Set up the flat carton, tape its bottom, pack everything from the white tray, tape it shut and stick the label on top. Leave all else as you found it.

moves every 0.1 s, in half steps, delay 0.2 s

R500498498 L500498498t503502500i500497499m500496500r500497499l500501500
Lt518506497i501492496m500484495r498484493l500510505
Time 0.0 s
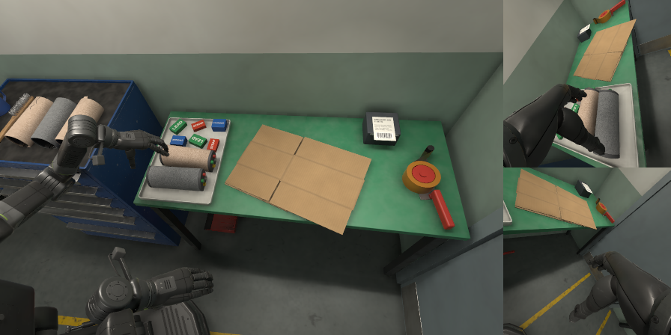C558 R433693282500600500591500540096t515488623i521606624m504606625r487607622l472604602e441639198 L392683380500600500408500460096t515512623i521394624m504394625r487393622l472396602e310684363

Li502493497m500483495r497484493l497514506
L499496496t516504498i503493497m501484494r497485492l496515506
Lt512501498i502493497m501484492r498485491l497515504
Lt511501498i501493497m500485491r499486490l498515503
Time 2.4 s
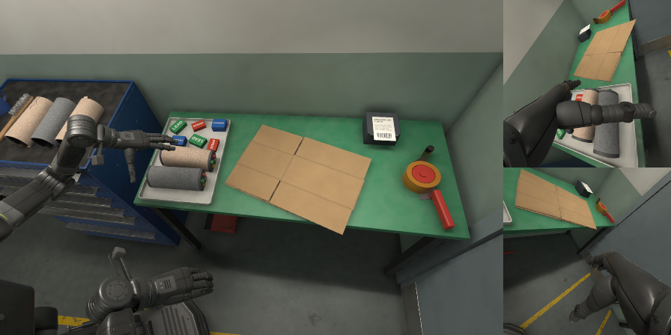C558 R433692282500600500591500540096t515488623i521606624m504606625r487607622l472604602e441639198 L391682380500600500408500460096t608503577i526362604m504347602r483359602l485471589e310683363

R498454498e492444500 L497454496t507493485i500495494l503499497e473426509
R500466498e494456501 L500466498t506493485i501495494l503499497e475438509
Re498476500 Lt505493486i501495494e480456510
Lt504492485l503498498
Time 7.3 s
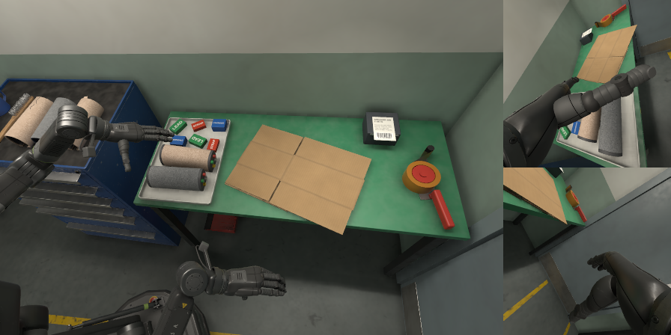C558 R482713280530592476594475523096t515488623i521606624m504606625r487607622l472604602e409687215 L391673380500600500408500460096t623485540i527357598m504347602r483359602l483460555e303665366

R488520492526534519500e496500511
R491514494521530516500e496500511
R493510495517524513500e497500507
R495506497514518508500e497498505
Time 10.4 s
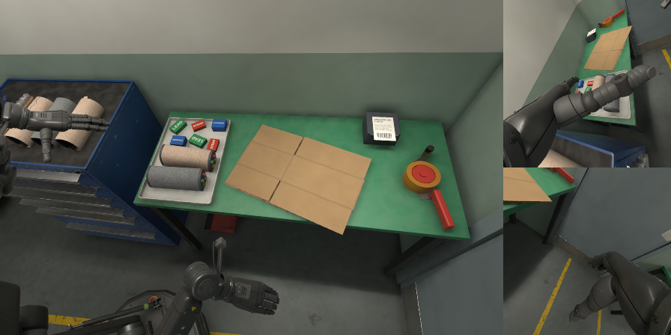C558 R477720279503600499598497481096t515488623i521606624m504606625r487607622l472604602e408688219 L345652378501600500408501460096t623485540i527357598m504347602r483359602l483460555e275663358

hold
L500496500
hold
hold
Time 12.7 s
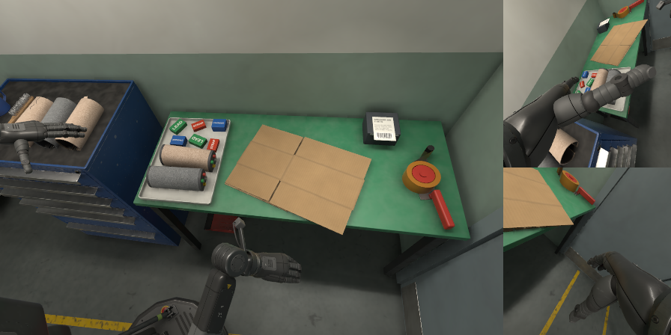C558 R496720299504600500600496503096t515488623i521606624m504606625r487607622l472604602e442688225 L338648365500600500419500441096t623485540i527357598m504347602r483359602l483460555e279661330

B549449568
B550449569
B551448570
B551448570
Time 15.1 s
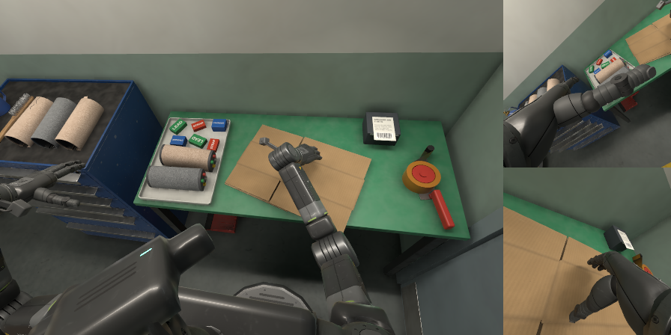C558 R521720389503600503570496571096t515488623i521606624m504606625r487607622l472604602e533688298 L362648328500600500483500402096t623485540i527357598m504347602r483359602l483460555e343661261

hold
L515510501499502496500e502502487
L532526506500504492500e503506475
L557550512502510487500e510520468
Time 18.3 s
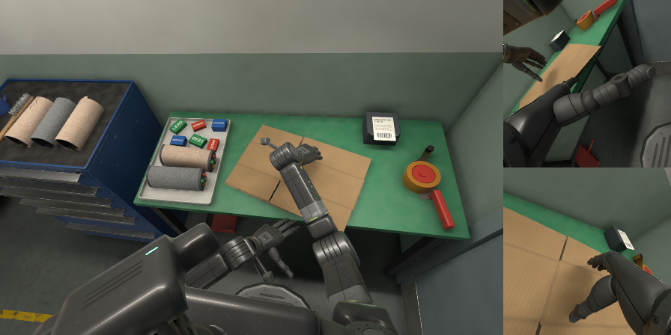C558 R522721389502600503570497571096t515488623i521606624m504606625r487607622l472604602e533688298 L492735317505600505425507434096t623485540i527357598m504347602r483359602l483460555e404709266

hold
L498498498
L496500499
hold
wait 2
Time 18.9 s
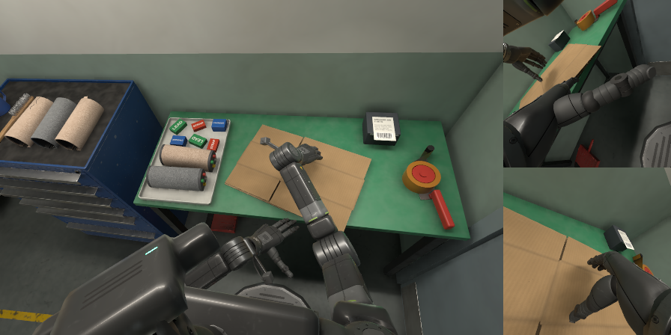C558 R522721389502600503570497571096t515488623i521606624m504606625r487607622l472604602e533688298 L492735317505600505425507434096t623485540i527357598m504347602r483359602l483460555e403709266

R498510498 L500500502
R494524499500498500500e506500499 L503504506
R489540498e510500498 L504508509
R489546498500498500500e506502499 L507510513
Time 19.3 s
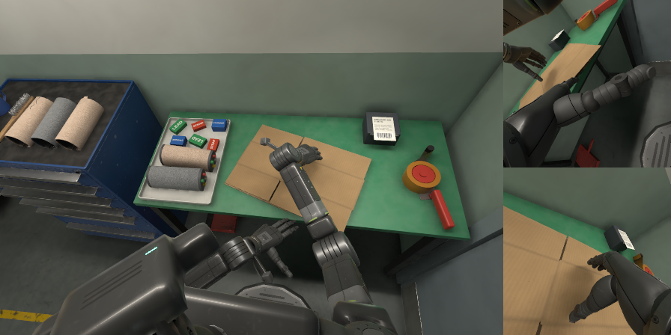C558 R522722389502600503570497571096t515488623i521606624m504606625r487607622l472604602e533688298 L492736318505600504425507434096t623485540i527357598m504347602r483359602l483460555e403709266

R494542499 L507512515
R498530498 L507512513
R500516500 L506510509
R500514498 L505506507
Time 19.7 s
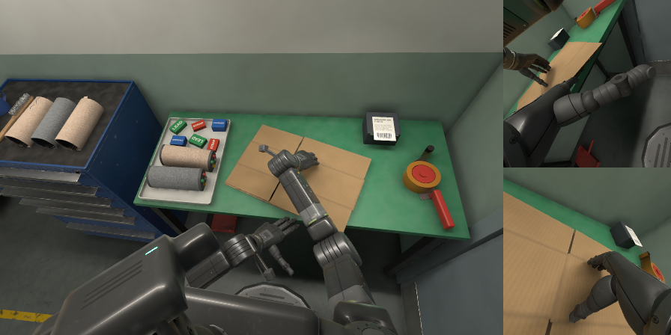C558 R520730389502600502569497572096t515487623i521606624m504606625r487607622l472604602e534688297 L493738320505600504425507434096t623485540i527357598m504347602r483359602l483460555e404709267

hold
L501500504
hold
Rt502502501
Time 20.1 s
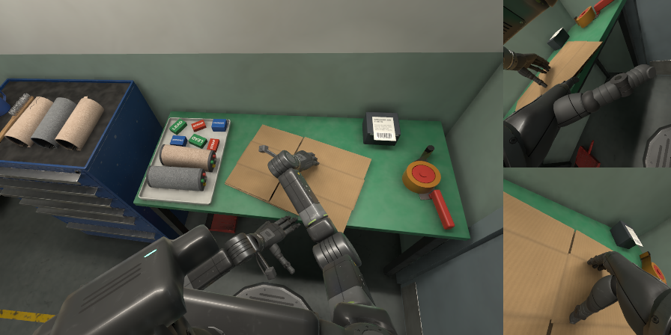C558 R520730389502600503569496572096t514487623i521606624m503606625r487607622l472604602e533688297 L494739321505600505425507434096t623485540i527357598m504347602r483359602l483460555e405709268

Rm501500501 L500500500
R502516498 L503504504
R502522498m502500501 L506510509
R502524498 L509512515
Rt503502501 L509506517
Rt503503501 L509498515
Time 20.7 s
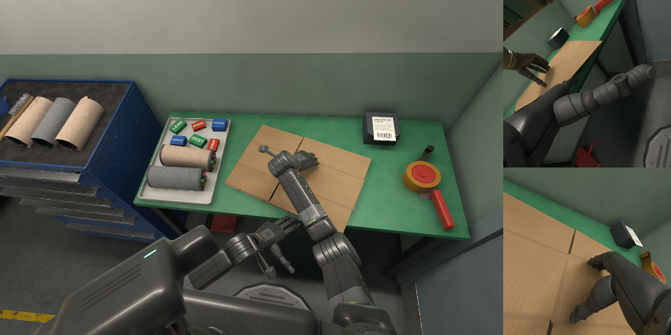C558 R520730389502600503569496572096t514487623i521606624m503606625r487607622l472604602e533688297 L494740322505600505425507434096t623485540i527357598m504347602r483359602l483460555e405709269

L504492509
L503486506
L503480506m499498499e497496517
Rt503504502m502501501 L504478509m499497497e495494525
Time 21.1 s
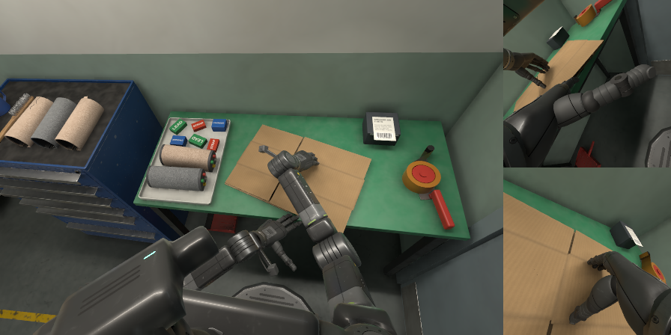C558 R520730389503600504569496572096t514486622i521606624m503606625r487607622l472604602e533688297 L495741324505600505425507434096t623485540i527357598m505348603r483359602l483460555e407709270

L504478511m499495495e493494530
Rt504505502 L507480515m498493491e501496526
Rm503501500 L510482519m497491489
L513486524m496493491
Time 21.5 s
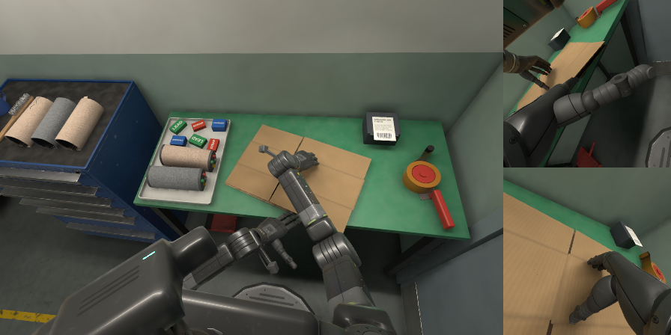C558 R520730389503600504569496572096t514487623i521606624m503606625r487607622l472604602e533688297 L496737324505600504425506434096t623485540i527357598m505350606r483359602l483460555e406708274

L516492530m494493490r499499500
Rm500498501 L514496530m492494492
Rm499497501 L508498523m490491489r498497497
Rt502498500 Lm488489485r497495494
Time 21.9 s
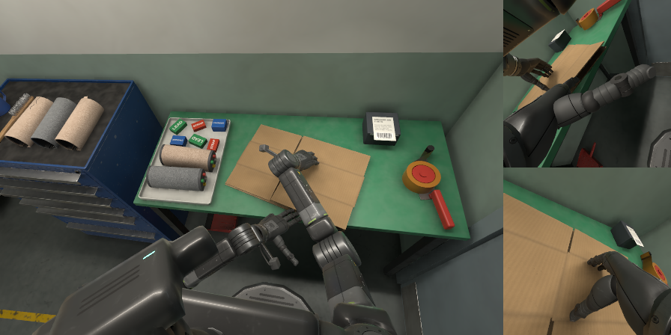C558 R520730390501600503569497572096t515490624i521606624m507609625r487607622l472604602e533687298 L497735327505600504425506435096t623485540i527357598m506351607r484361604l483460555e408708278

R499526492t502497499m498496501 Lm487489485r496495494
Rt501495499 Lm487489485
Rt501494498m497495500 Lm487490486r498495494
Rt500492498 Lm488490486r500495494
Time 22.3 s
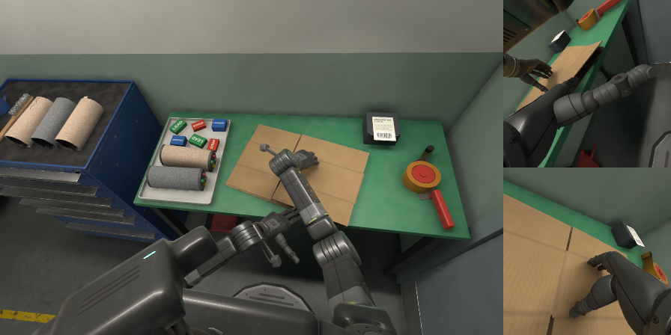C558 R520730390501600503569498572096t517493625i521606624m506609625r487607622l472604602e533687298 L498735328505600504424506435096t623485540i527357598m505350605r482360603l483460555e408708279

Rt500491497m498496500 Lm489490485r502495494
Rt500491497 Lm495492487r503495494
Rt500491497m499499501 Lm502496493r501498498
Rt500490497 Lm508497496r500501501
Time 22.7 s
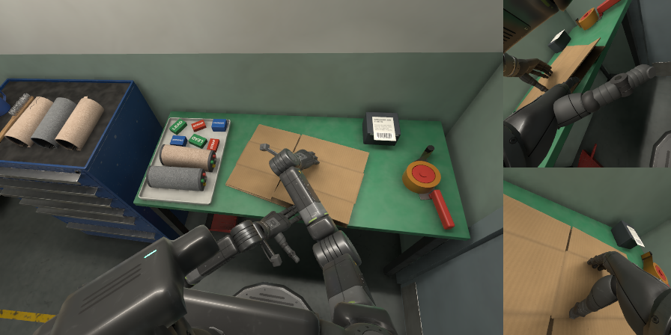C558 R520730390501600503569498572096t517492624i521606624m504605625r487607622l472604602e533687298 L498736329505600504424506435096t623485540i527357598m498344599r481355598l483460555e409707279

Rt499489496 Lm513500500
R498526488498500498500m500500501 L506492499502496498500m513501502r500503503
R498528488496500499500t500488496 L512488490502490498500m512503502r500504503
R498528488494500499500m500501501 L514484487502488500500m503502503r499503502
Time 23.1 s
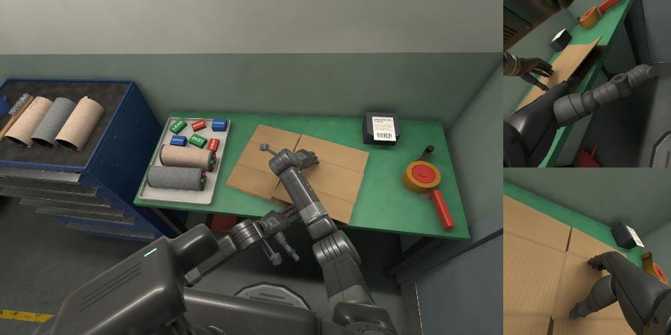C558 R520730390501600503569497572096t516492624i521606624m503605625r487607622l472604602e533687298 L498735329505600504425506434096t623485540i527357598m505345600r483355598l483460555e409707279

Rt499487495 L511480494m494500501r499503502e511500504
L505480505m487496497r499500500e498496523
Rm500499501 L505480513m487495494r500498499e494492532
Rt500500499m500497502 L504488509m491495494e496494523
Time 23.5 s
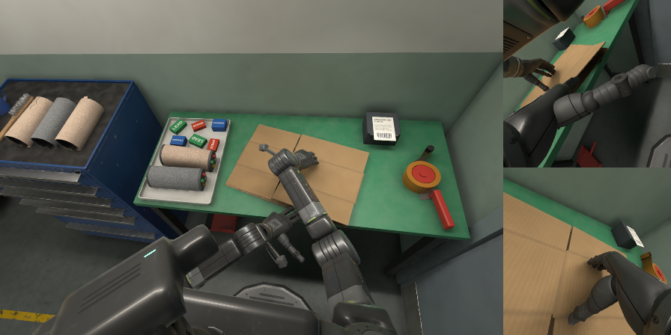C558 R519730390502600502569497572096t516483622i521606624m504607625r487607622l472604602e533687298 L500733327504600505429506430096t623485540i527358598m513351607r483361603l483460555e412708277

Rt500502501 Lm499496495
Rt500504502m501496502 Lm503496495
Rt500505503
Rt501507503m501495502 Lm503501501
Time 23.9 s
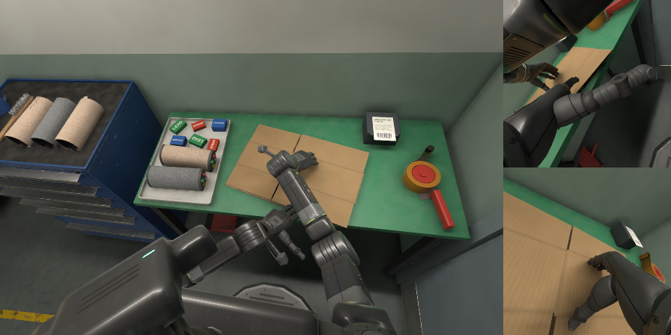C558 R519731389503600503569495572096t515479619i521606624m503608624r487607622l472604602e533688298 L501730329505600505429507430096t623485540i527358598m500346601r483359602l483460555e411707282

Rt500509503 Lm501503503
Rt500510504m501494503
Rt500511504 L503502506
Rt501512504m501493503 L503502507
Rt501513504m500492502
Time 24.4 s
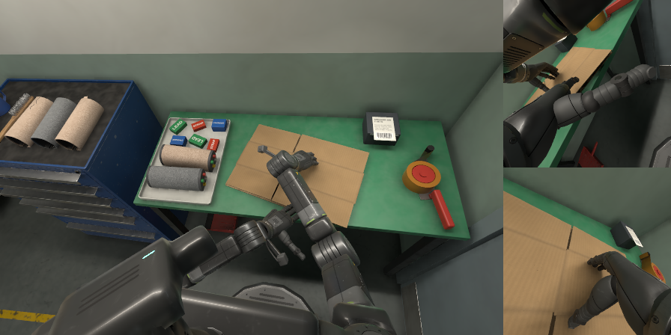C558 R519731389503600503569496572096t515481621i521606624m504609625r487607622l472604602e533688298 L501730328505600505429507430096t623485540i527358598m504347602r483359602l483460555e411707282

Rt501513504
Rt501513504m501491502
Rm501491502
Rt501513504 L502502502
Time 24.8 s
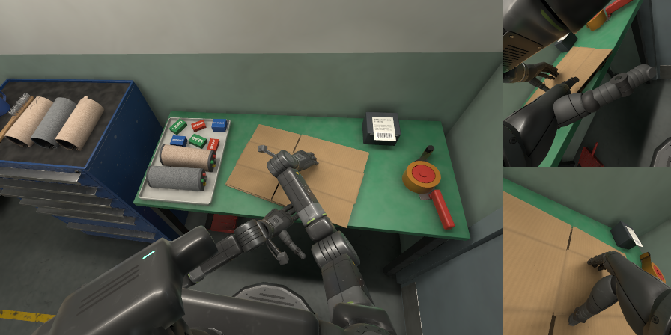C558 R519730389503600502569496572096t515485622i521606624m504609625r487607622l472604602e533687298 L501730329505600505429507430096t623485540i527358598m504347602r483359602l483460555e412707282

R505518495t501513504m501490502 L502504498
R506510497t501513504 L500504492
R507498507496496503500t500512503m500489502 L501506482
R508488519498494502500 L501510473
R509494525500492502500 L503518473
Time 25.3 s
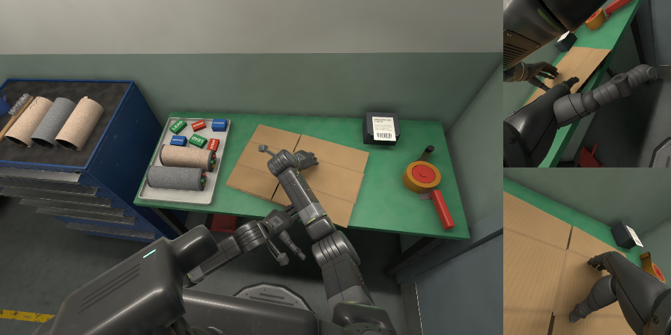C558 R519730389502600502569497572096t516490624i521606624m505608625r487607622l472604602e533687298 L501731328505600505429507430096t623485540i527358598m504347602r483359602l483460555e411707282

R507506527502492500500t500501500m500499500 L504526477
R505518517502494500500t500492498m500506499 L505534485
R501524506t500490498m500509499 L506534491
R500528500t501491498m500510499 L506528497
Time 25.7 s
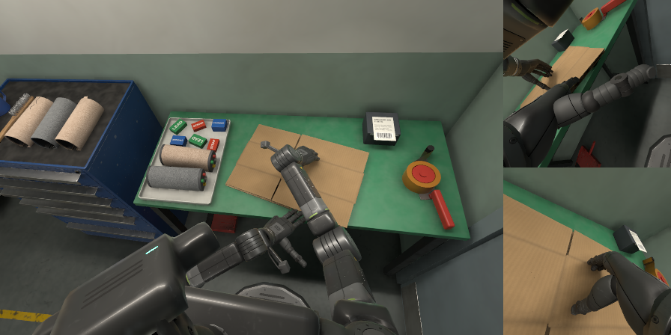C558 R521730394502600502565498576089t515498626i521606624m504597627r487607622l472604602e533685300 L501734323504600505429507430096t623485540i527358598m504347602r483359602l483460555e411708278

R499530496t502492498m500509499 L504520499
Rt502492498m501509499
R501530494t503493498m501510499
R501530494496500501500t503493498m501510499
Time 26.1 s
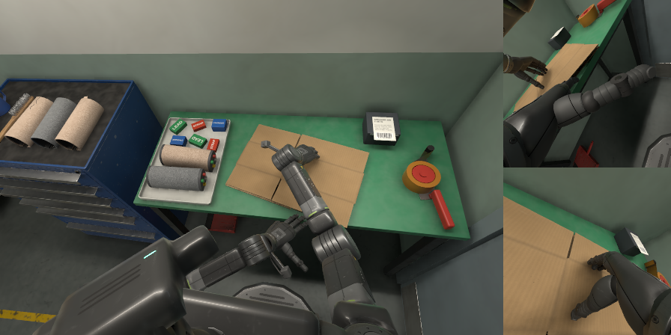C558 R521730395502600503564496576096t513491624i521606624m503602626r487607622l472604602e533684301 L502740322505600505429507430096t623485540i527358598m504347602r483359602l483460555e411708276

Rm501505499
R499528492t504494498m501504500
hold
Rm501500501
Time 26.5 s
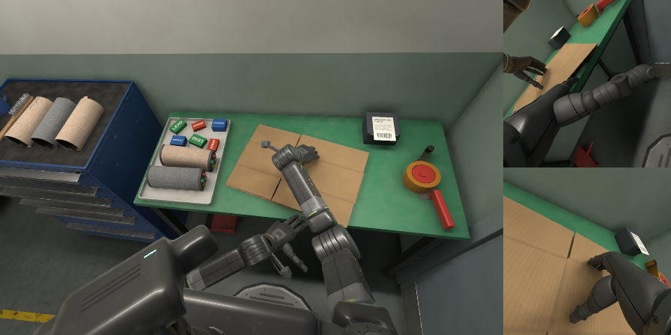C558 R521731395502600503564497576096t514487623i521606624m504610624r487607622l472604602e533684301 L502740322505600505429507430096t623485540i527358598m504347602r483359602l483460555e411709275

L498500502
Rt504496499m500499501
Rm500498501
Rt505497499
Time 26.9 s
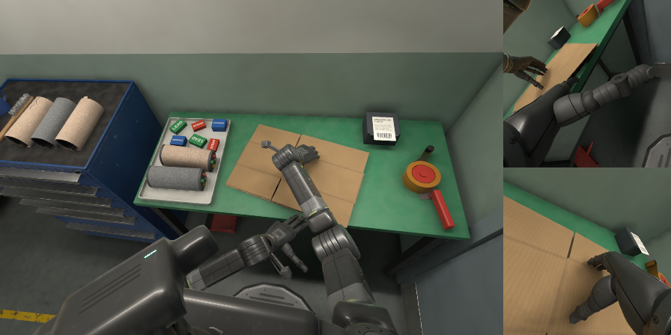C558 R522731395502600503564497576096t514487623i521606624m504610624r487607622l472604602e533684301 L502740322505600505429507430096t623485540i527358598m504347602r483359602l483460555e410709275

Rm500497502
Rm500496502
Rt505498499 L501500506
Rt505499500m500495502 L502500512
Rt505500500m500494502 L503498518
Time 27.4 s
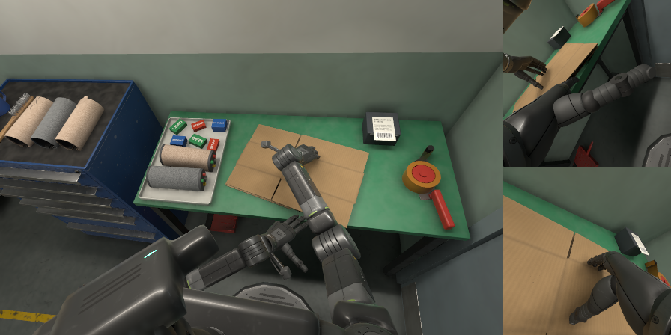C558 R522731395502600503564497577096t514486622i521606624m504610625r487607622l472604602e533684301 L502740322505600505429507430096t623485540i527358598m504347602r483359602l483460555e410708275

Rt507501500 L503498518
Rt506502501m500493502 L503496518
Rt507503501 L501494516
Rt508504502m500492502 L497490517m500499499
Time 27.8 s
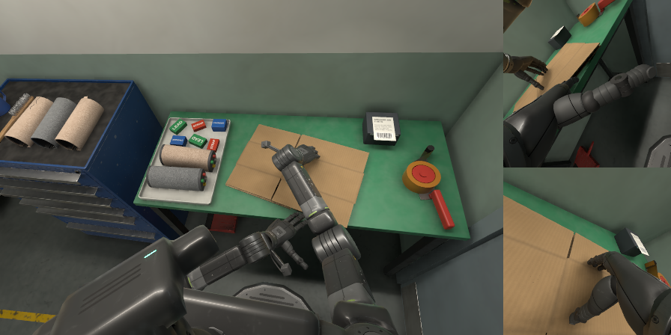C558 R522731396502600503564496577096t514486622i521606624m504610625r487607622l472604602e533684301 L503740324504600505429507430096t623485540i527358598m504347602r483359602l483460555e411708277

Rt507505501m500491502 L497488517m499497497
Rt507506502 L498486521m498496496
Rm500490502 L498484523m496494494
Rt506507502m499489502 L501484524m494493491
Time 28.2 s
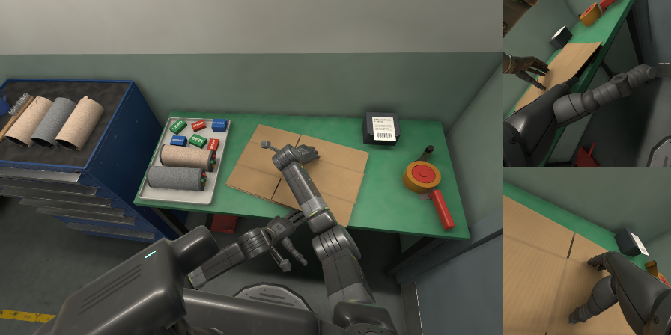C558 R522731395502600503564497577096t515486622i521606624m504610625r487607622l472604602e533684301 L502739326504600505429507430096t623485540i527358598m506349604r483359602l483460555e411708279

Rt506508502m499488502 L501484526500498498500m493494492
Rt506507501 L503486526m491495493
Rt505505501m499488502 Lm490496493r500499499
Rt503503500 L501496516m489496493
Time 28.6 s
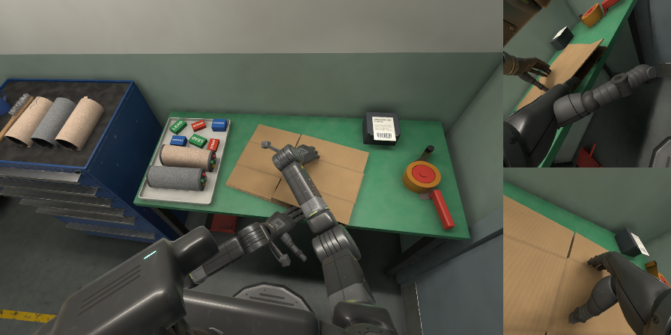C558 R522730395502600503564497577096t516487622i521606624m504609625r487607622l472604602e533684301 L502736329504600505428506431096t623485540i527358598m506347603r483360603l483460555e412707281

Rt503502500 Lm489496493
Rt502503500 Lm489495491
Rt502502500m500489502 Lm489492489
Lm494490487
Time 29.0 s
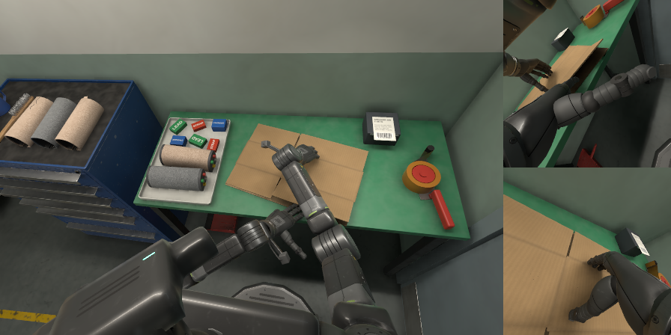C558 R521730395501600503564497577096t517489622i521606624m504607625r487607622l472604602e533684301 L502736330505600505428507431096t623485540i527358598m504350605r483359602l483460555e412707283

Rm500489502 Lm500492491
Lm506494493
Lm511497496
Rt502503501 Lm513500499
